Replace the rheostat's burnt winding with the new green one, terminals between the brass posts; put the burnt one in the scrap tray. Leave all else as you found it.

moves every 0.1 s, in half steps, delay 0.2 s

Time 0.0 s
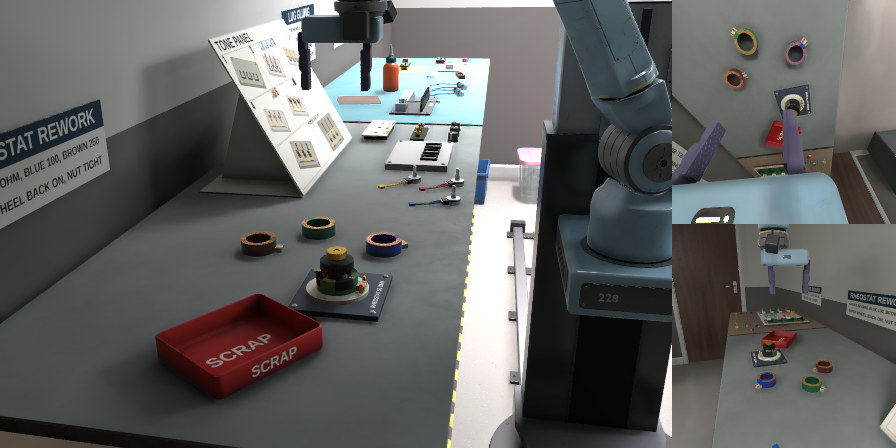C521 R508536488500600500597500477072e581483522

hold
R500502498500504500500
R500504496500508500500
R498510494500518500500
R495514490500530500463
R495520484500542500500
R494524480500554500500
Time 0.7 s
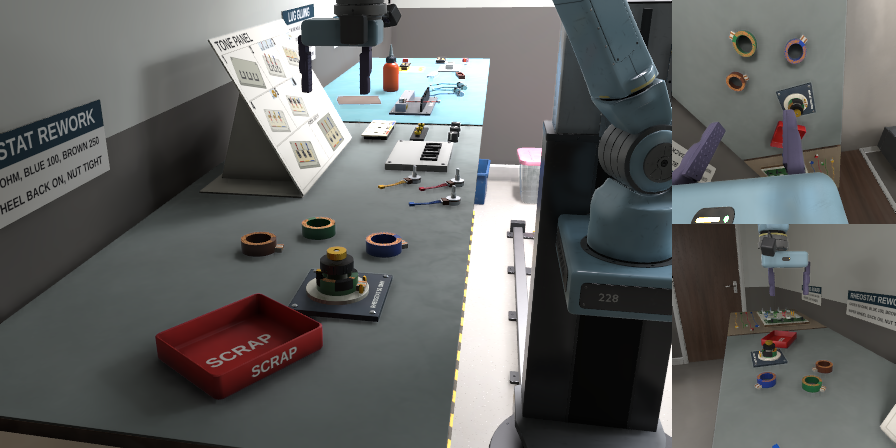C521 R507538487500600500594500467070e581484521

R494530476500566500500
R492534473500578500500
R490534471500588500500
R489530469500592500500
R489530467500594502500
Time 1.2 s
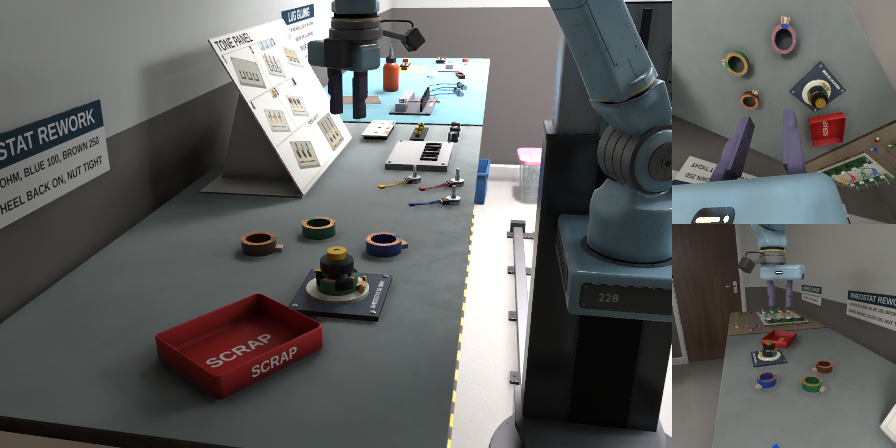C521 R505545481500600500559499419035e579486516

R489530467500596502500
R489530467500598500500e485516469
R489530467500598500500e485518469
R489530467500600500500
R489530467498598500500
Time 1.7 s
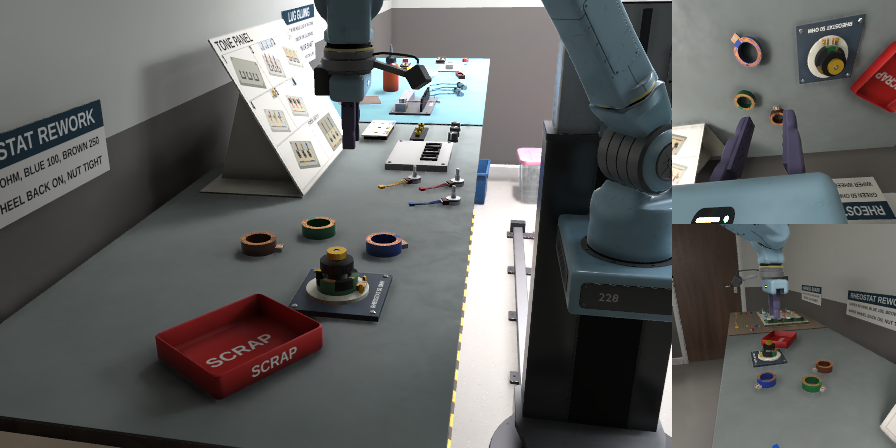C521 R502554472500600500475500403035e575489508

R487530467498598500500
R489532465500602500500
R491532465500602500500
R489532467500598500500
R489532469500592500500
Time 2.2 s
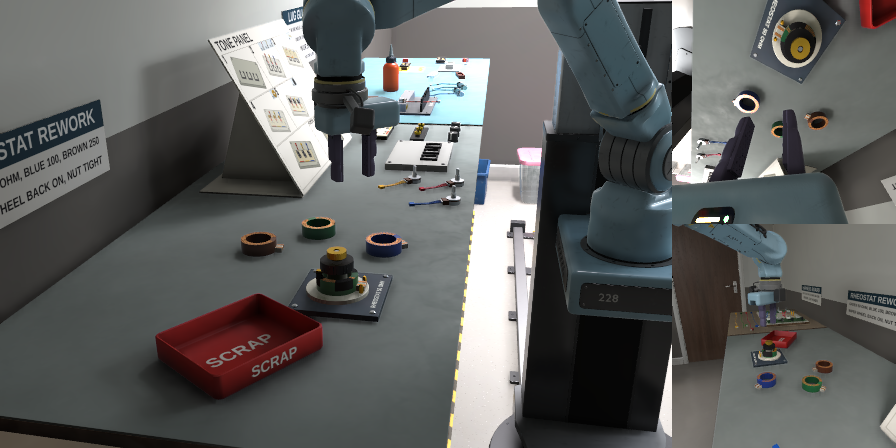C521 R499562463500600500407500463035e572495497

R492532471500582502500
R492530477500572502500e494520474
R492526481498562500500
R493522485498552500500
R497518486500540500500
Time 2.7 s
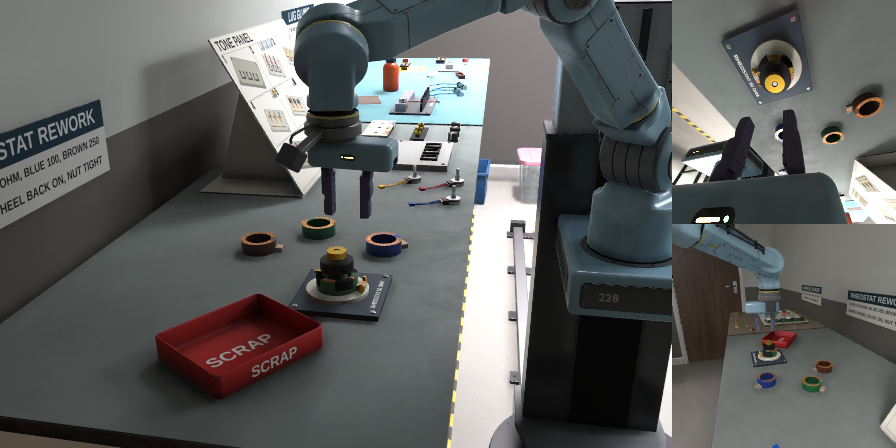C521 R497570455500600501408500539035e571502486

R499514488500530500500
R498510494500518500500
R500504498500510502500
hold
hold
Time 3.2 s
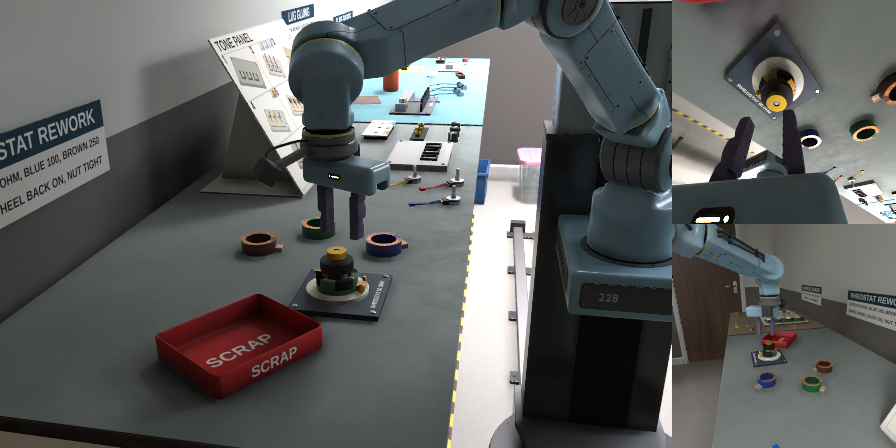C521 R496574452500600500423500564035e569506482

hold
R494510502
R492520503
R492526503
R496526502
R498522500
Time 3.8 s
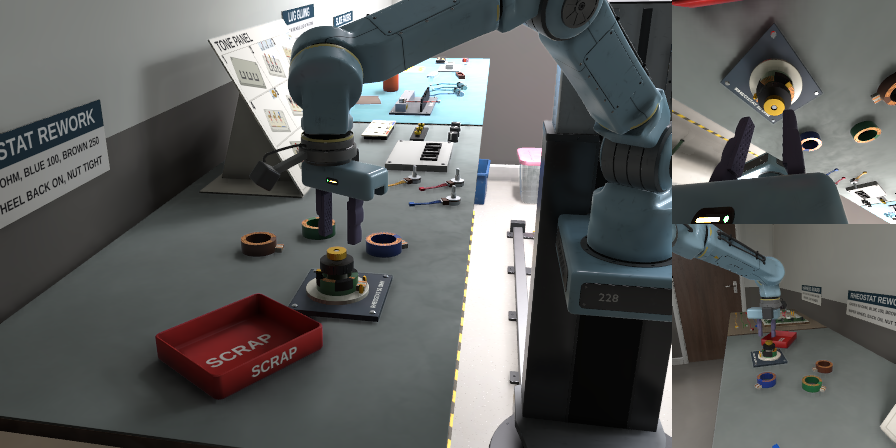C521 R495576453500600500424499565035e569506481

R502518498500500500495
R504512498
R502508500500500500465
R502504500
hold
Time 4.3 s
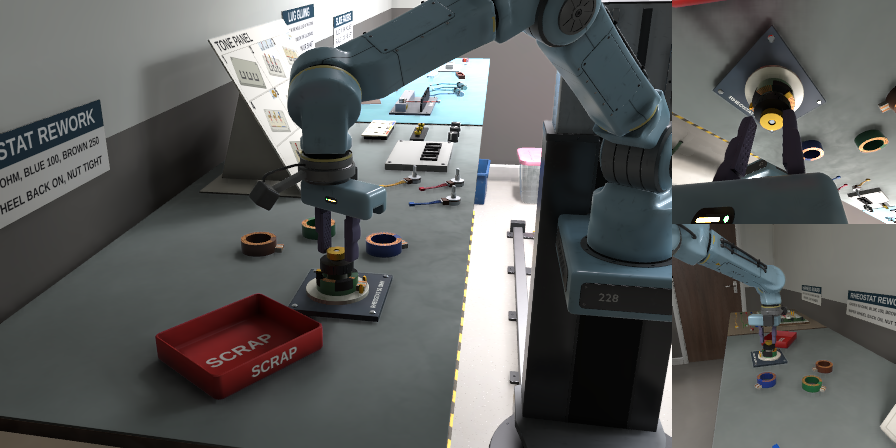C521 R495582453500600500424499565028e568508480

R500502500
hold
hold
R498502498500478500500
R498502496500452500500
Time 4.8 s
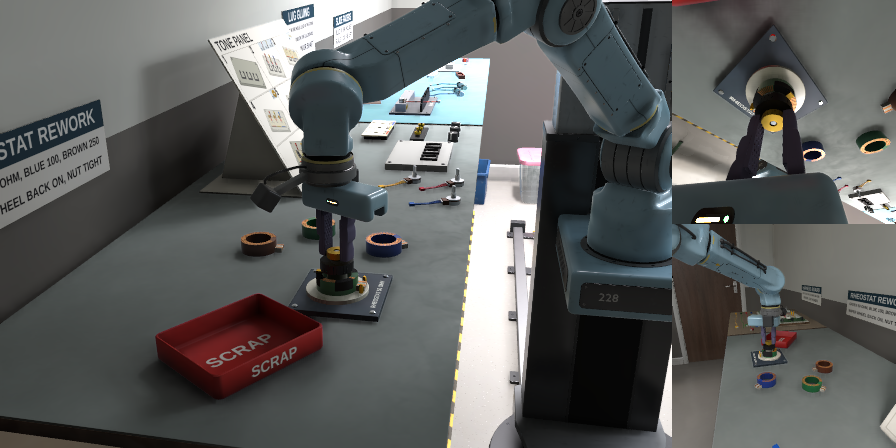C521 R495582453500600500424500565022e568508480

R496502494500422500500
R497502490500396500500
R497502488500386500500
R499502488502384500500
R501502490502384500500e482502526
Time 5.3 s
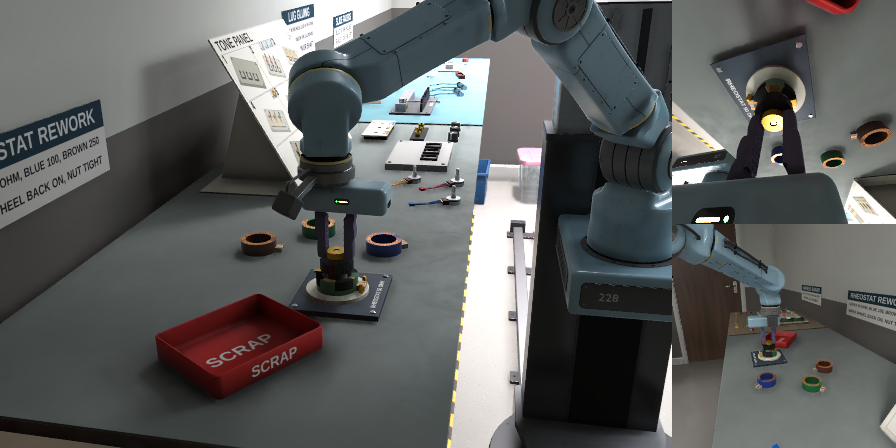C521 R494582451500600500402500518022e566508483

R503502490500382500500
R505502492500386500500
R507502491502386500500
R507502493500386500500
R510502495500384500500
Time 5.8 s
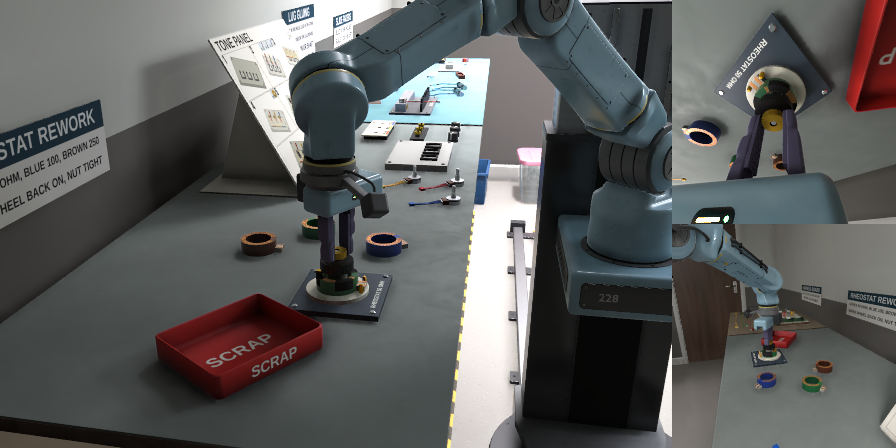C521 R496582448500600500446500416022e562507490

R510502497502384500500
R510502499502384500500e486498529
R508502501500384500500
R506502504500388500500
R506502505502388500500
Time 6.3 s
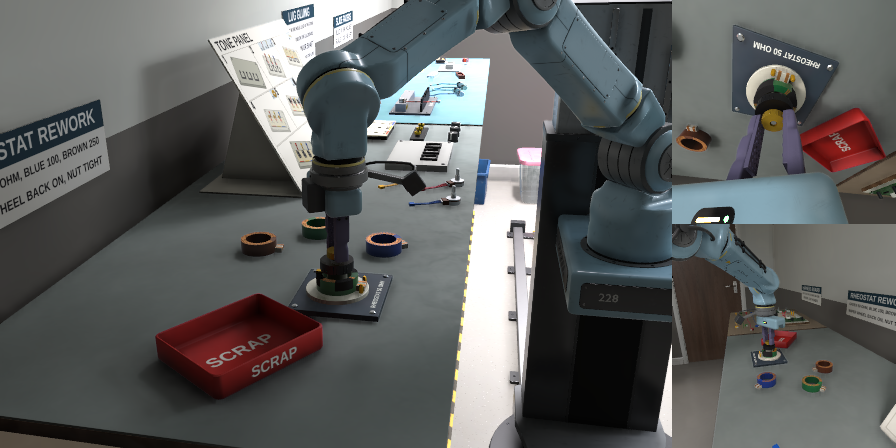C521 R499582448500600500538500407022e560506496

R504502506502388500500
R502502506500390500500
R501502508500390500500
R501502508500392500500
R498502506500392500500e482508528
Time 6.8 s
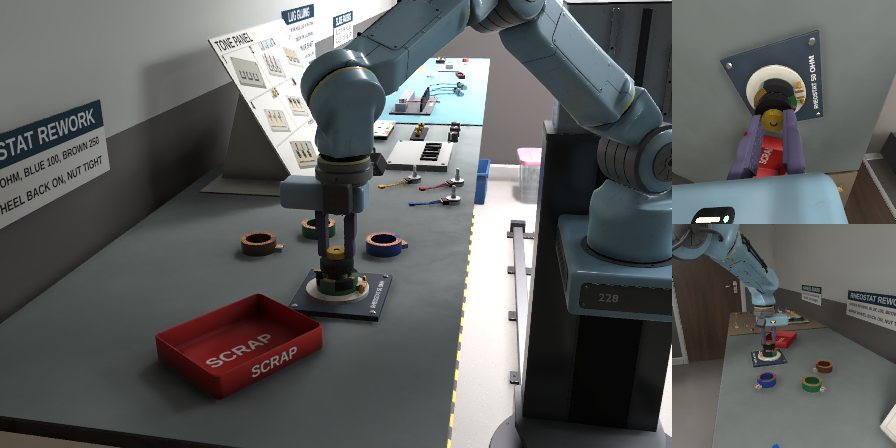C521 R500582451500600500599500483022e557506503

R496502506500392500500
R494502504500396500500
R494502504500398500500
R494502502500406500500
R496502500500440500500
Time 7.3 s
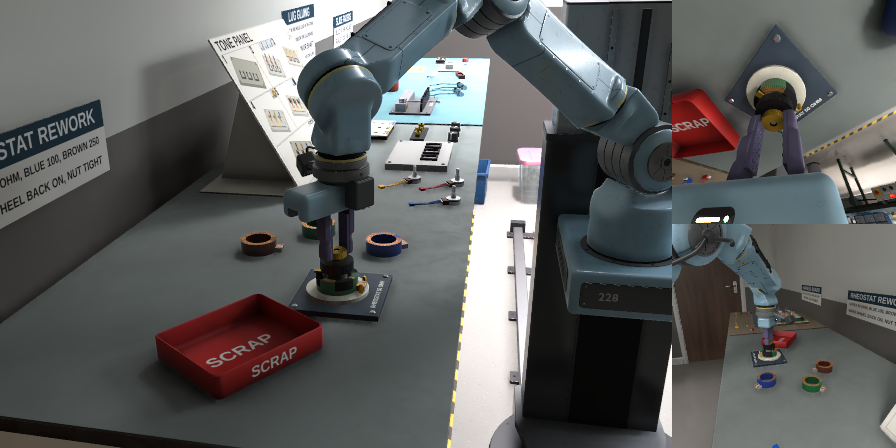C521 R499582453500600500568500573022e553508509

hold
hold
R502502500500498500500
hold
hold
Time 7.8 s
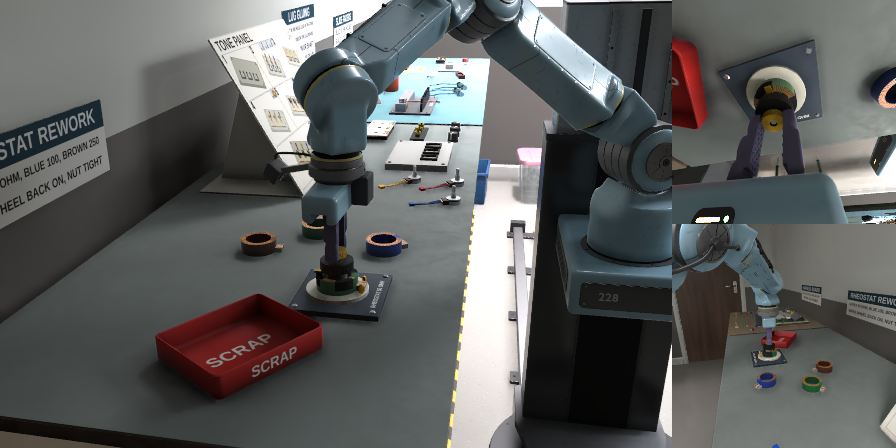C521 R498582454500600500530500595022e551510511

R506502500500542500510
R512502501498584500500e512488497
R514502499498600500500e513486493
R509500493500602500500e515488483
R507500487500604500500e516490475
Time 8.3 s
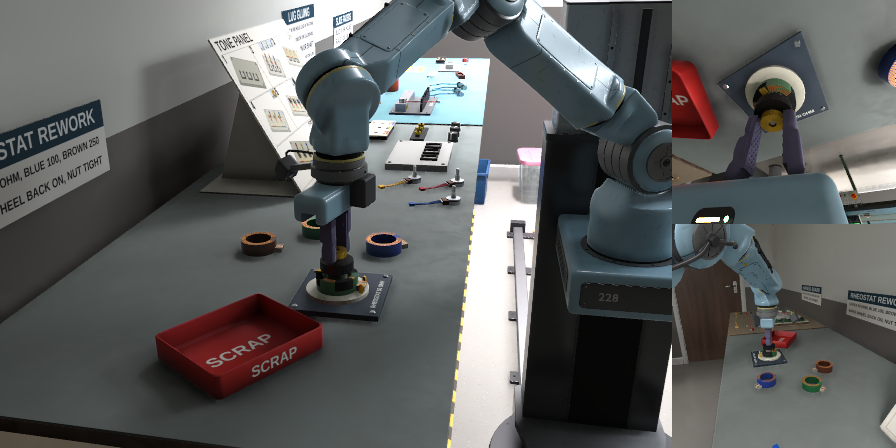C521 R500582454500600500564500577032e553508510

R505500486500604500500e516494475
R503498488500606500500e514496473
R499500486500606500500e512496471
R497500486500606500500e512498471
R495500486500608500500e510502469
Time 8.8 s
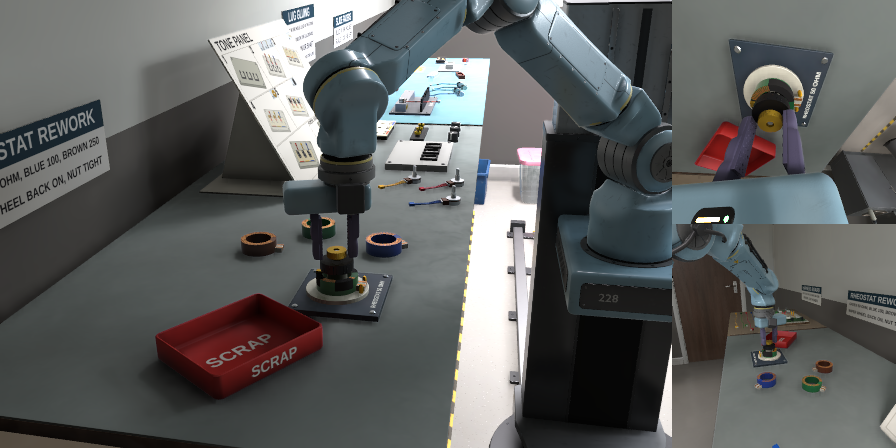C521 R501582451500600500600500500032e556506505

R493500489500610500500e510504471
R489500491500612500500e510506471
R487500493500612500500e508508469
R486500495500612500500e506508471
R486500497500614500500e506508473
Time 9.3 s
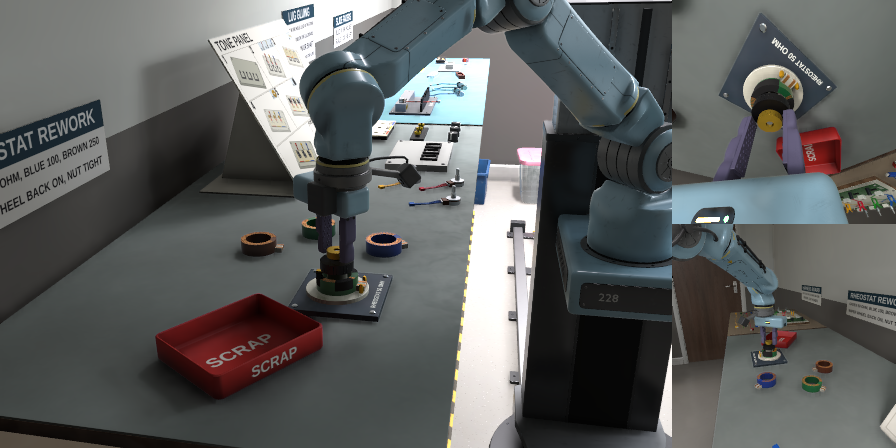C521 R499582448500600500553500415032e559506497

R486502501500614500500e506508475
R486500505500614500500e506506477
R487500509500612500500e506504479
R491500509500614500500e508504479
R493500511500612500500
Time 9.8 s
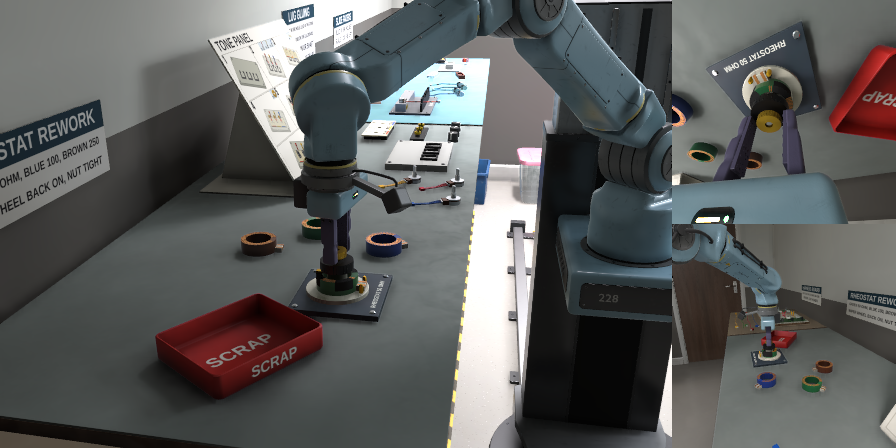C521 R495582448500600500442500418032e561508489

R495500514500612500500
R497500514500614500500
R501500514500614502500
R503500514500614502500
R505500514498612500500
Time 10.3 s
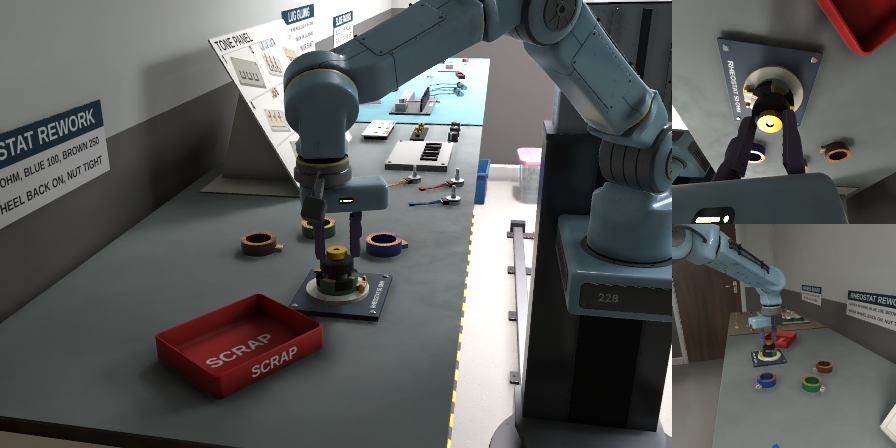C521 R494582451500600500400500500032e564509484

R507500511498606500497e517496485
R508500505500572500500
R504500500500522500486
R500500494500462500500
R495500492500412500500
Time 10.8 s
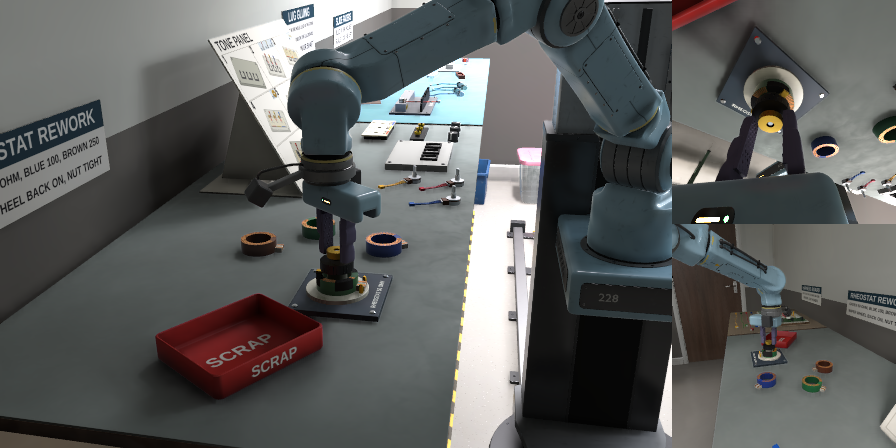C521 R495582453500600500442500582027e569508479

R495500490500390500500
R495500488500384500492
R499500488500386500500
R501500488500386500500
R503500490500388500500e484498525
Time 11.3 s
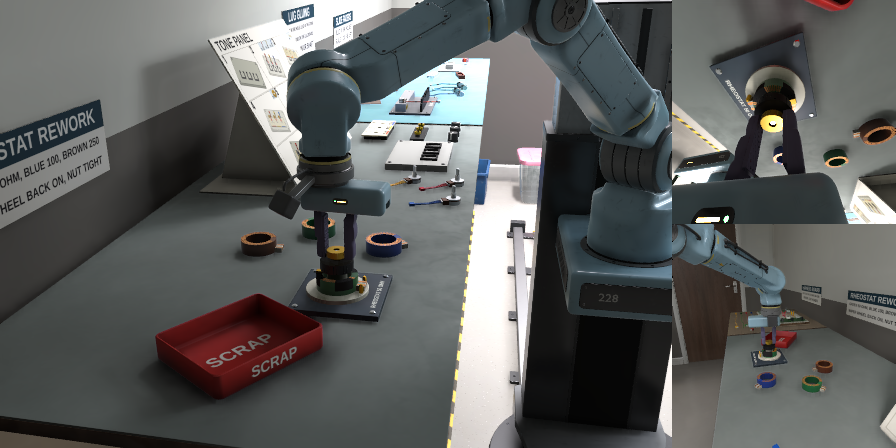C521 R494582451500600500400500510023e565508484

R505500490500388500500e484498525
R505500492500386500500e488498523
R507500493500384500500e490498521
R510500495500386500500e490496523
R510500497500388500500e490496523
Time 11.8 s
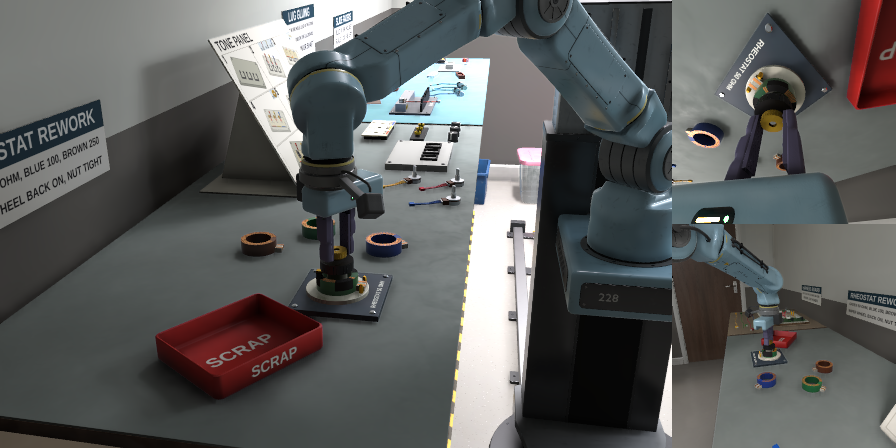C521 R495582449500600500435500424023e562508489

R510500499500386500500e492496523
R510500501500386502500e492496525
R508500503500386500500e490496527
R506500505500388500500e488498527
R505500508500388502500
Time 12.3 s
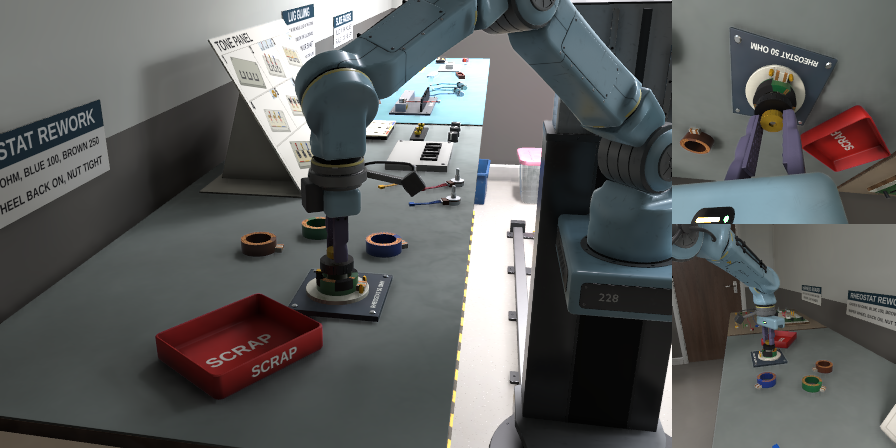C521 R498582448500600500534500406023e560507496

R503500508500390502500
R503500508500392500500
R499500510500392500500
R497500510500394502500
R497500508500396502500e484508527
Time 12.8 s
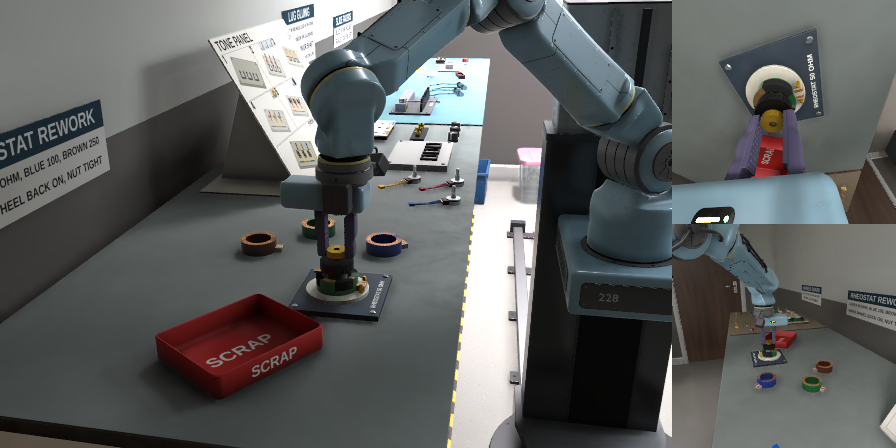C521 R500582451501600500598500480023e557506503

R495500508500396500500
R493500507500396500500
R490500505500398500500
R490500505500404500500
R492500503500432500500
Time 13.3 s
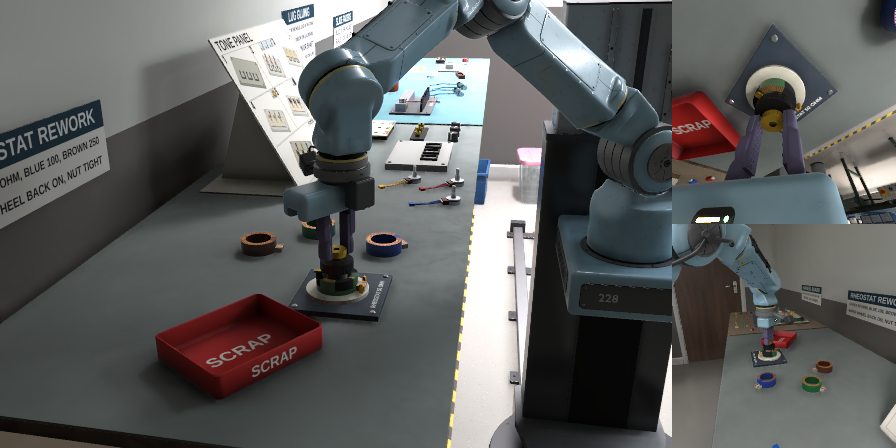C521 R499582453500600500571500571023e553508509

hold
R500500500500496500500
hold
R500500500500504500510
R504500500500534500508
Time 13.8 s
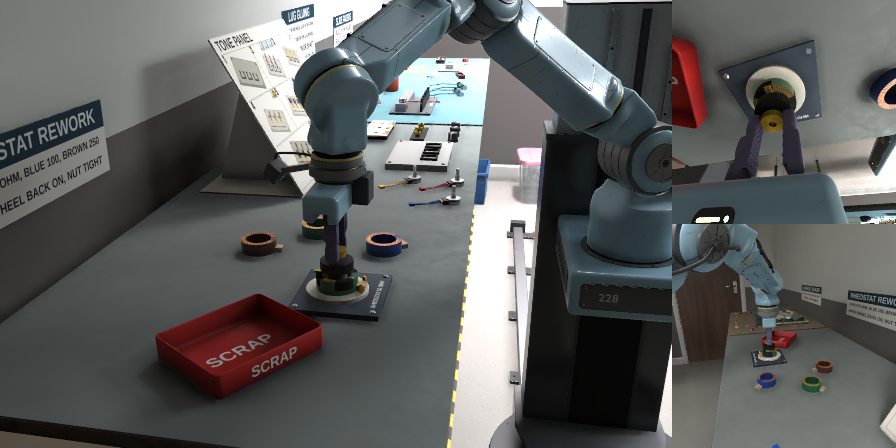C521 R498582454500600500529500596023e551510511

R510500499500572500500
R514500497500594500500e513486491
R511500493500604500500e513488487
R507502489500604500500
R505500486500602500500
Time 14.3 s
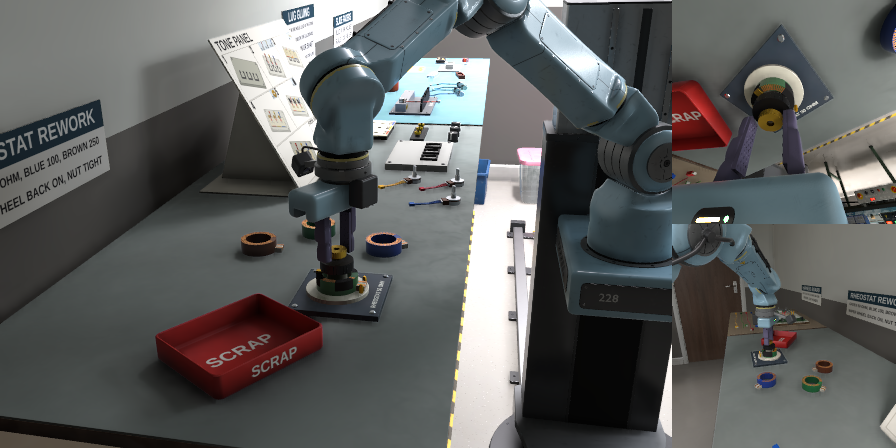C521 R500582453500600500575500566032e553508510

R503500488500604500500
R501500488500608500500
R499500486500608502500
R495500486500606502500e508502475
R493500487500608500500
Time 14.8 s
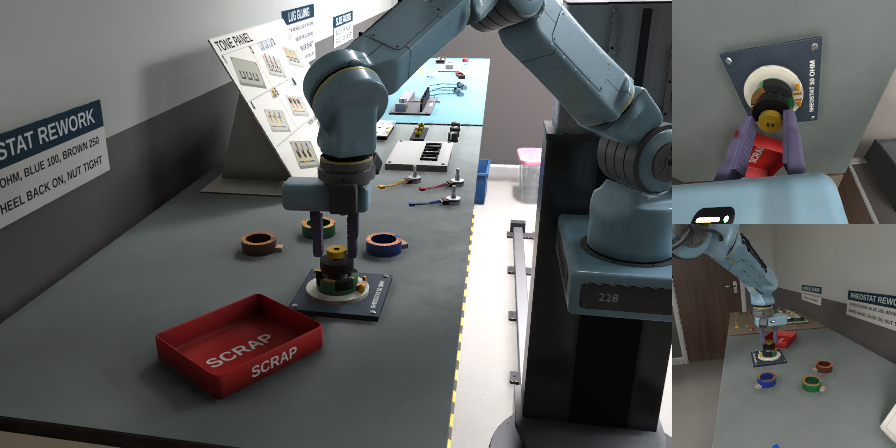C521 R501582450500600500594500465032e558505501

R489500491500610500500
R489500491500612500500
R486500495500614500500
R484502497500614500500
R486500501498612500500
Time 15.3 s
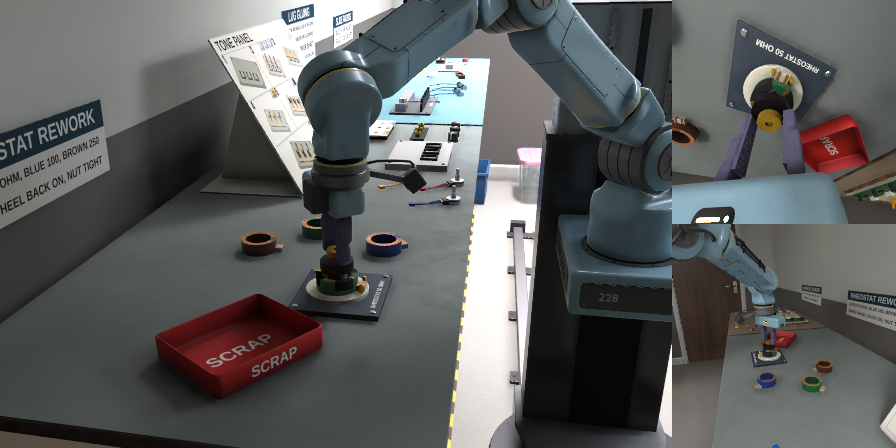C521 R498582447500600500528500404032e560507495

R486500505498614500500
R487500507500614500500e505506484
R491500509500614500500e505504484
R491500511500614500500e509502483
R495498512500614500500e512500481
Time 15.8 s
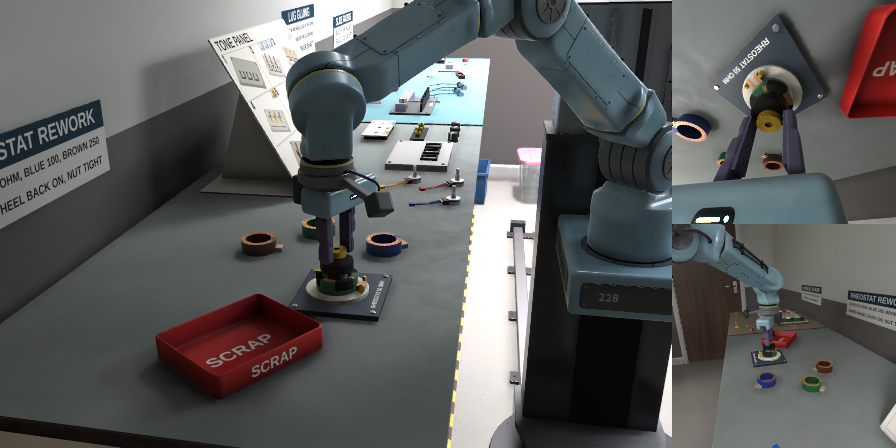C521 R494582448500600500423500437032e562509488

R497500514500614500500e515500483
R499500516500612500500
R501500514500614502500
R507500511500614502500
R511500511498612500497
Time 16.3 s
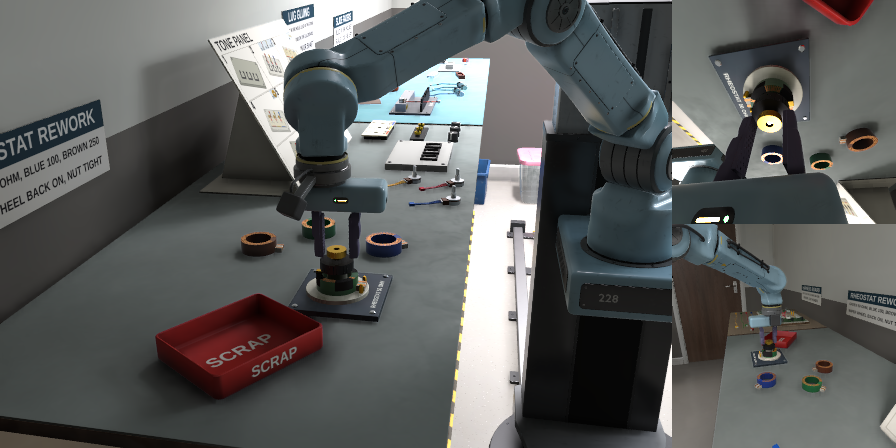C521 R493582452500600500404500527032e565509484

R507500507498580500500
R504500502500532500487
R500500496502472500500
R495500492502420500500
R495500490500392500500e480496528
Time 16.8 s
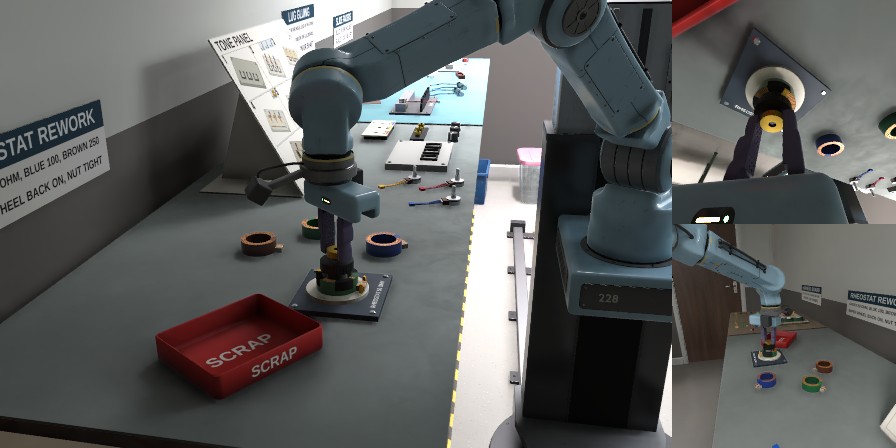C521 R495582453500600500435500576024e569508479

R497500488500386500492e478498530
R497500488500386500500
R501500488500386500500
R503498490500388500500
R505498490500386500500
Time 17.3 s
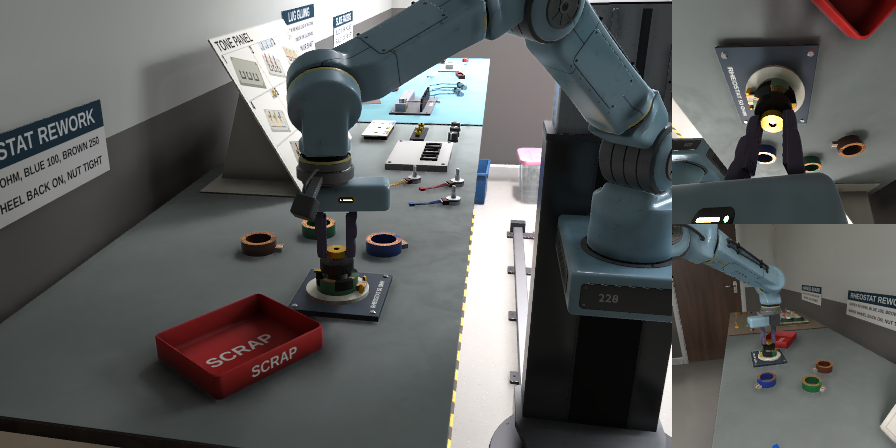C521 R494582450500600500400500493024e565508485

R505498492502386500500
R507498493502386500500
R508498495500386500500
R510498497500386500500e486496527
R510498499502386500500e486496527
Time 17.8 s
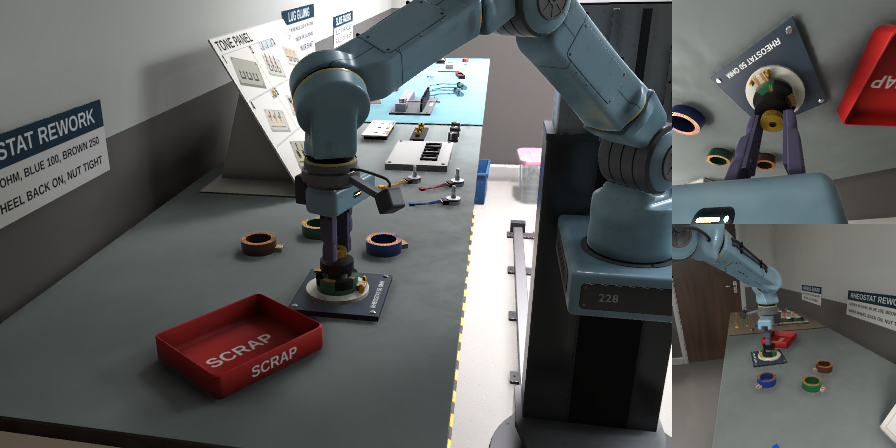C521 R496582448500600500467500406024e561507491

R510498501502384500500
R508498503500386500500
R506498505500390500500
R506498505502388502500
R505498508500390502500
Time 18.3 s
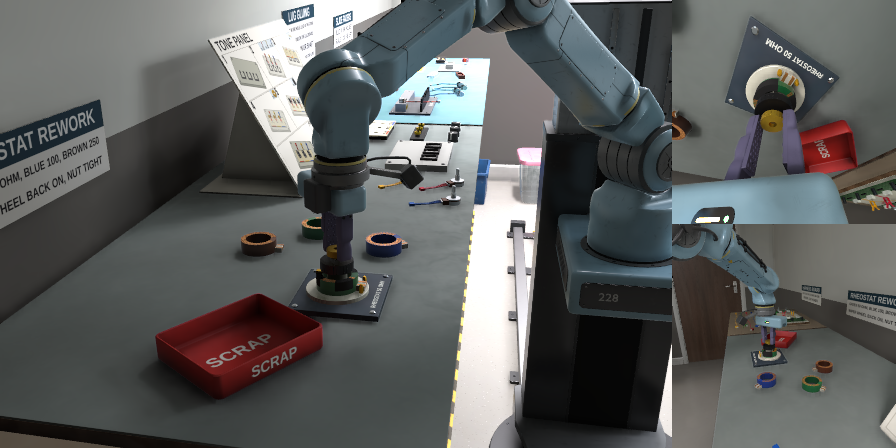C521 R499582449501600500558499418024e559506497

R503498508500390500500
R499498510500392502500e484504529
R499498508500394502500e484506529
R497498508500394500500
R495498506500396500500
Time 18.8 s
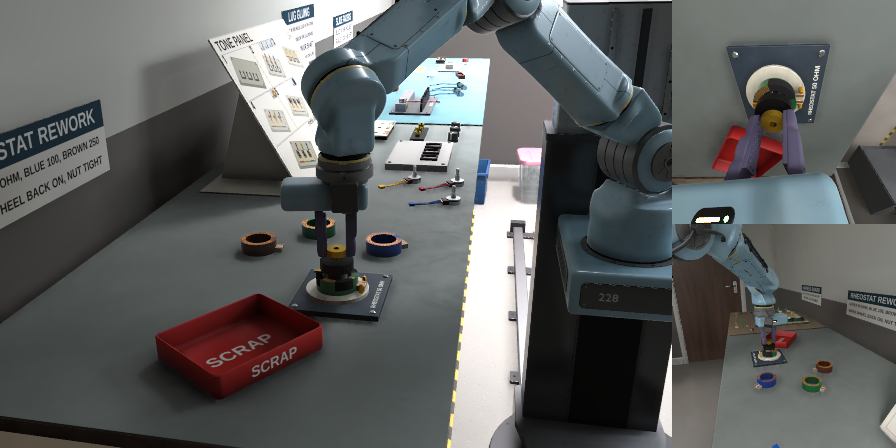C521 R500582451500600500600500506024e556506504

R493496507500398502500
R492496505500398500500
R490494505500398500500
R492494503498426500500
R496492500498466500500
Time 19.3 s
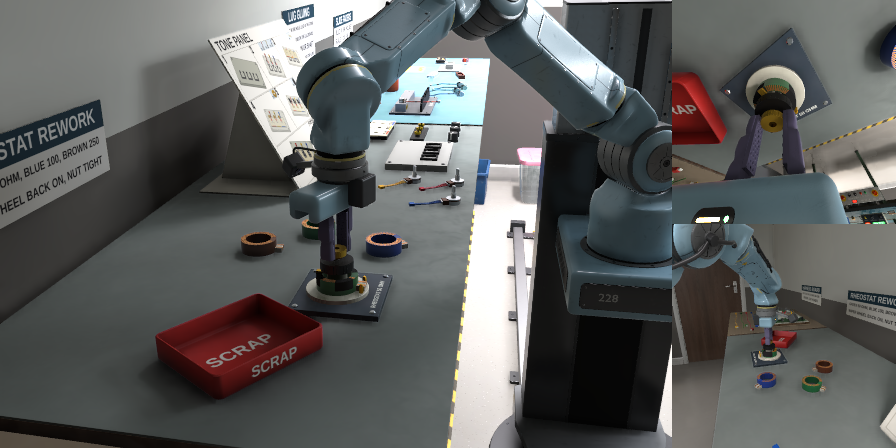C521 R498582454500600501543499590024e552509511

hold
hold
R506496500500542500510e515486489
R512500499500584500508
R514500497498602500500
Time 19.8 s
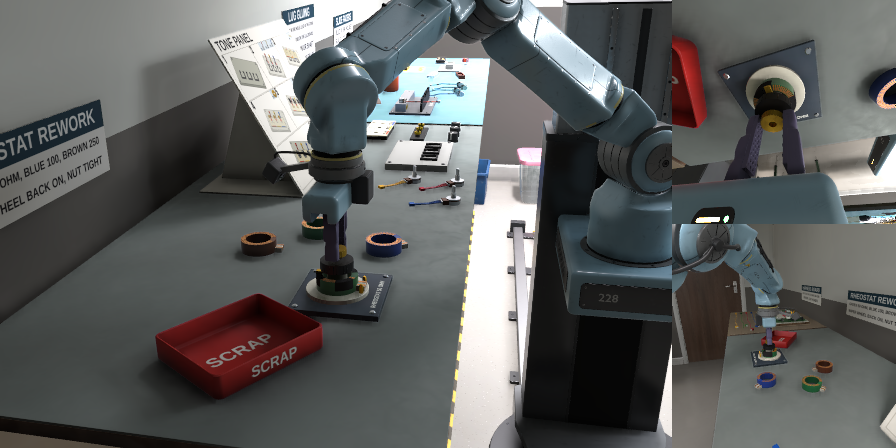C521 R498582454500600500539500592025e552509510

R509504493498602500500
R507502489500604500500
R505502486500606500500
R503500486500608500500
R501498486500608500500
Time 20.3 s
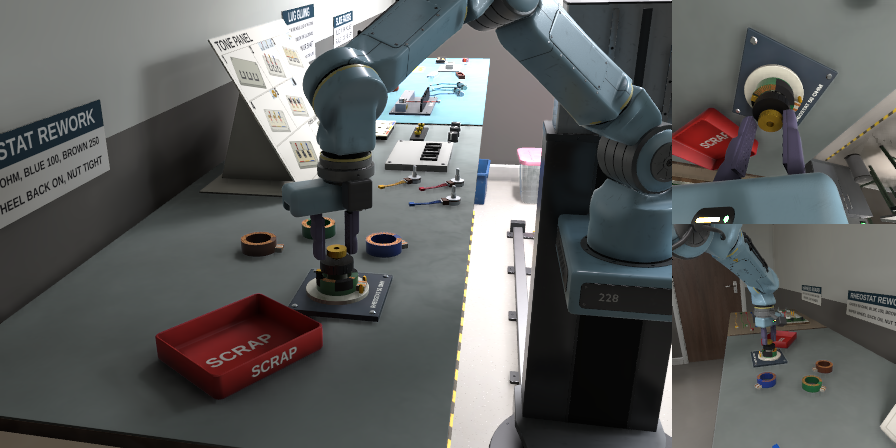C521 R501582452500600500596500529032e557505506

R497500486500610500500
R493502489500610500500e506506473
R491502489500610500500
R489500491500614500500
R489498491500614500500
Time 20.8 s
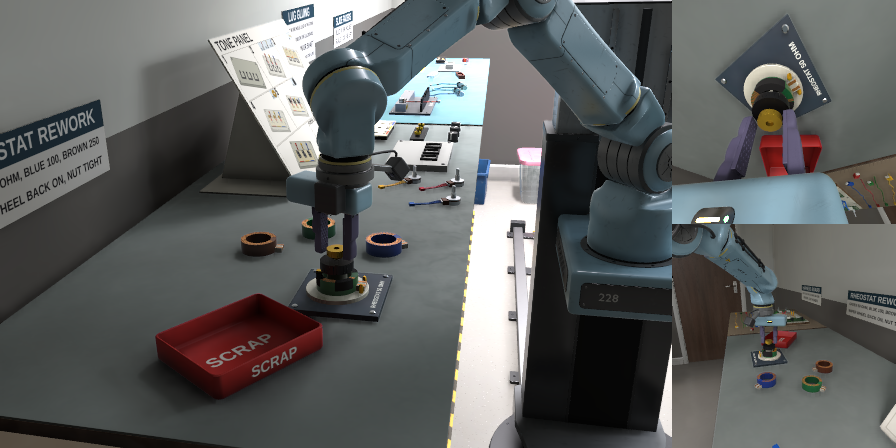C521 R500582448500600500567500426032e560506496

R488500495500614500500
R484502499500614500500
R486500503500612500500
R486500505500614500500e503508482
R489500507500612500500
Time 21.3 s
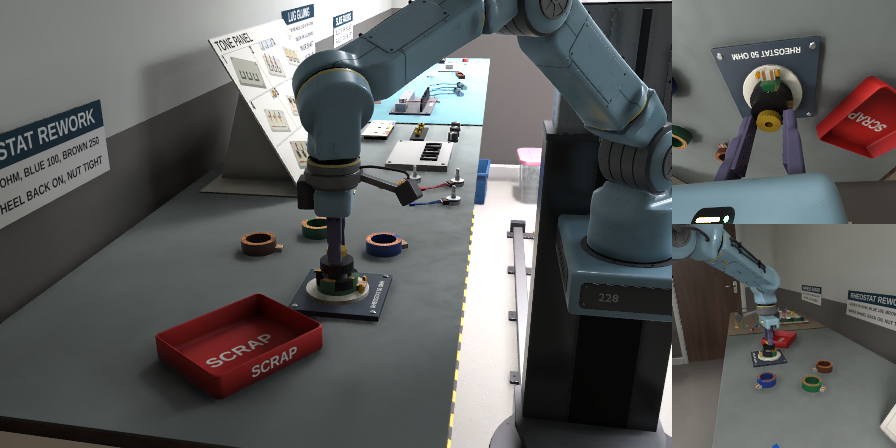C521 R496582447500600500477500403032e562507489

R489500511500614500500
R493500513498614500500
R495500514498616502500
R497500514500614500500
R501500514500612500500
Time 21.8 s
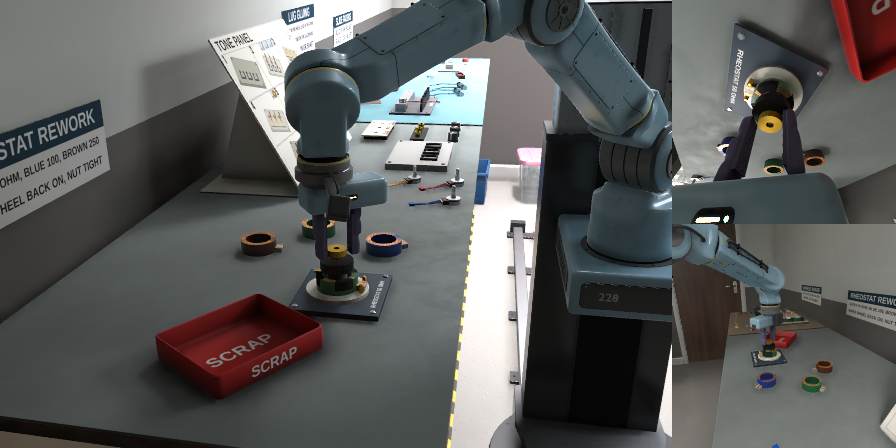C521 R494582450500600500404500473032e564509484

R503500516500614500500
R509500513500616500500
R509500509500602500497e519498482
R506500504500562502500
R502500498500510502486
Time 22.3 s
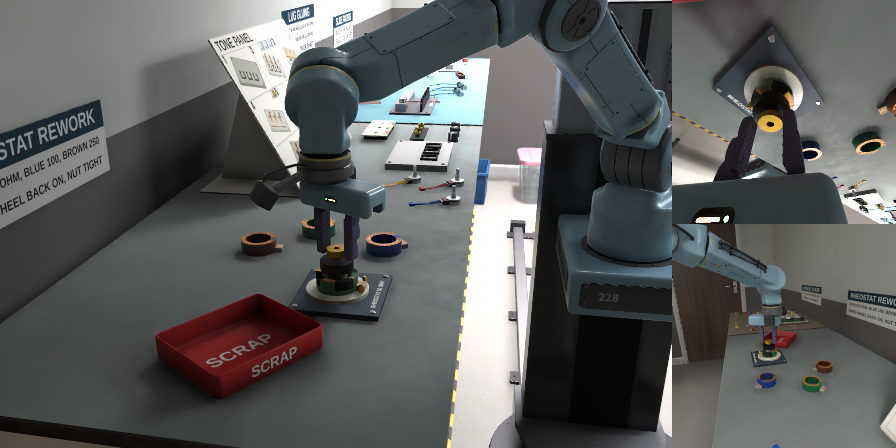C521 R495582453500600500429500570032e569509477

R499500492500450500500
R495500492500406498500
R495500490500390500500
R495500488500384500493
R499500488502384498504
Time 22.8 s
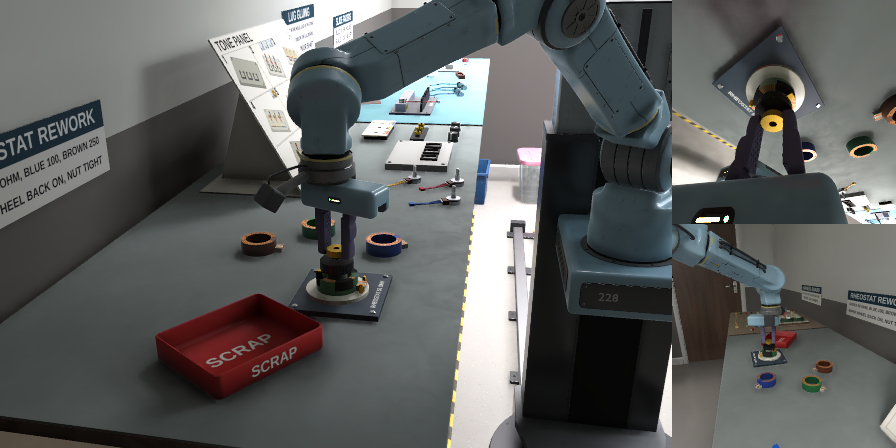C521 R495582452500600500412500547023e569508478

R501500488500388500500
R503498490500388500500
R505500490500386500500
R507500491500386500500e484498527
R507500493500386500500e484498527
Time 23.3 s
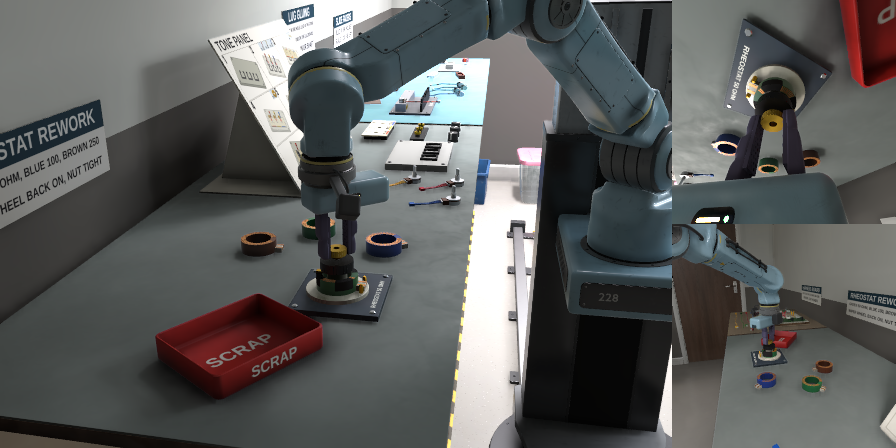C521 R495581449500600500416500445023e565508484

R510498495500386500500e488494525
R510500497502386500500e490494523
R510500499502386500500
R510500501502384500500
R508498503500388500500
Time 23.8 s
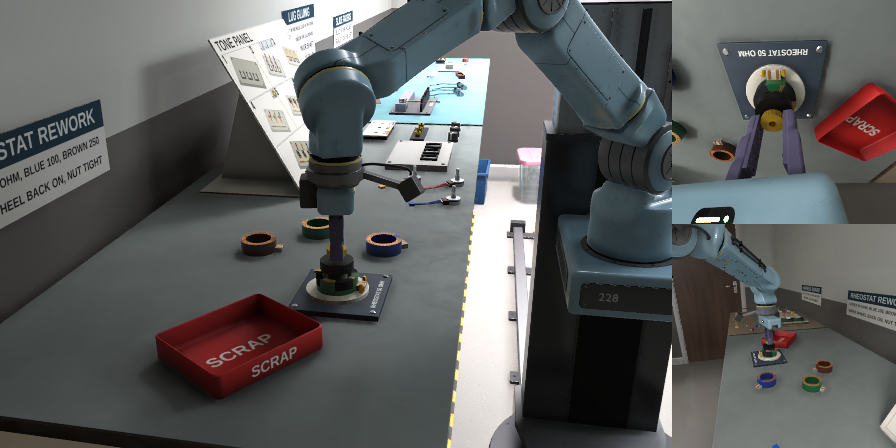C521 R498581448500600500507500400023e562506491

R506500505500388500500
R507500507502390500500
R505500508500392500500
R503500508500392500500
R501500510500392500500e484504531
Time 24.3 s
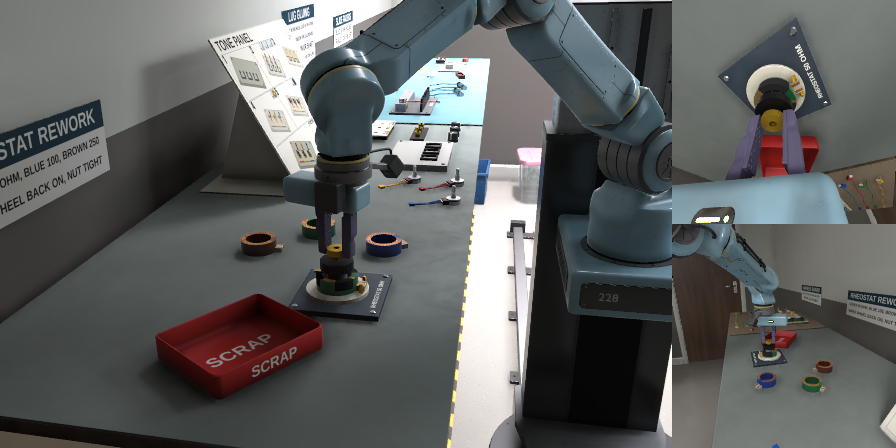C521 R500581450500600500590500456023e560505498

R499500510500390500500e483504534
R497498508500394500500e484506527
R495498508500396500500
R493496507500396500500
R492494505500398500500
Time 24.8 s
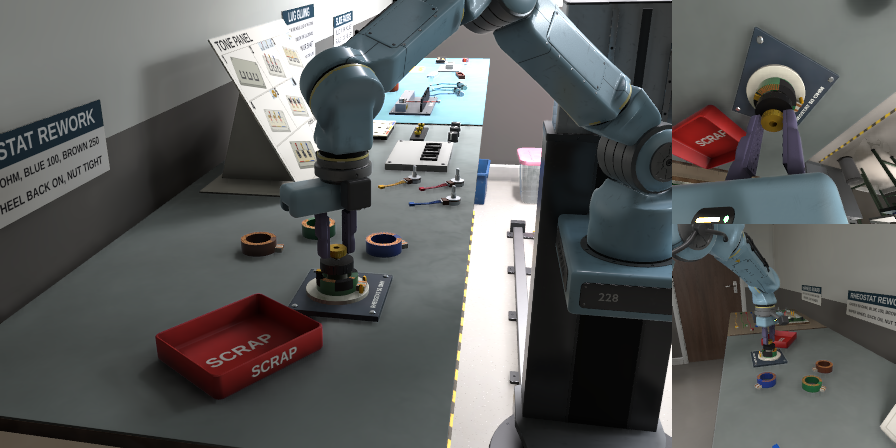C521 R500581453500600501580500560023e555507507

R492494505498410500500
R494494502498444500500
hold
hold
R502494500500508500510
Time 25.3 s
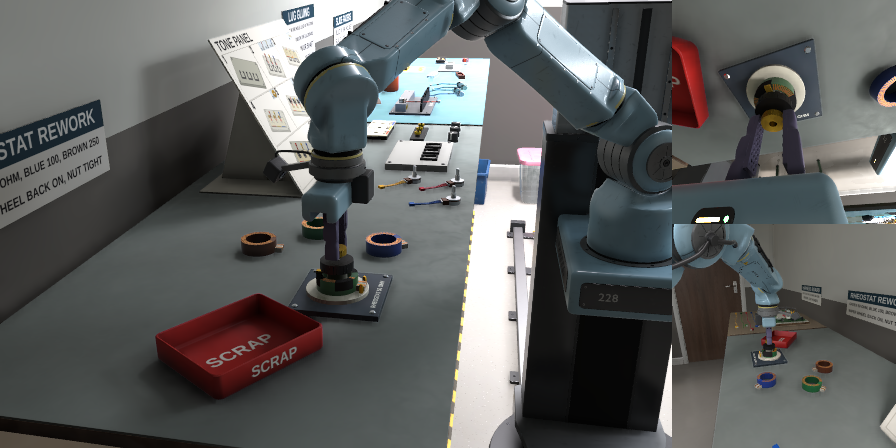C521 R498581454500600500529500596023e552508510

R506496500500542500509
R512502499498578500500
R512506497500596500500e513490489
R509504493500602500500
R507502487500604500500
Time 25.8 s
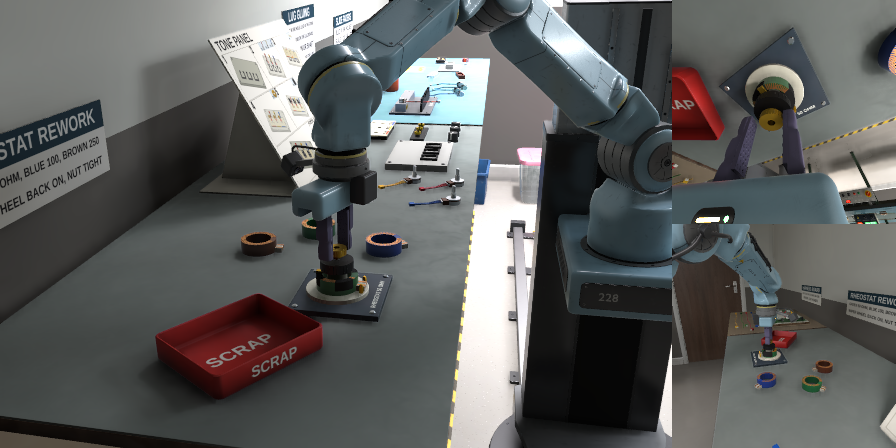C521 R500581454500600500564500577032e554507509

R505500486500608500500
R503500486500608500500
R501500488500608500500
R497500486500608500500
R493500487500610500500e508506473
